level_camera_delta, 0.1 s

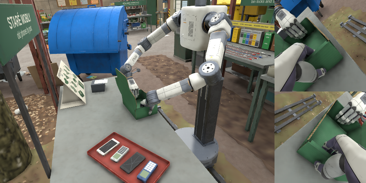R -59 663 1245, -3 100 5, 48 6 -88, 4, tips 16 40 121, 20 59 123, 4 59 123, -12 61 122, -28 63 109. L 40 669 1018, -4 99 13, 26 13 -96, 3, tips 16 -44 124, 21 -63 125, 4 -61 125, -12 -61 120, -27 -60 109. Base. Camera 1499, -3 45 89, 100 6 0

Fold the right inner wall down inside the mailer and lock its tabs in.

R501508503503493501496t501521491i499489496m501497499r500500500l500499500 L498500504501501500497t501470485i499517494m501508496r500500500l500500500 B500500500
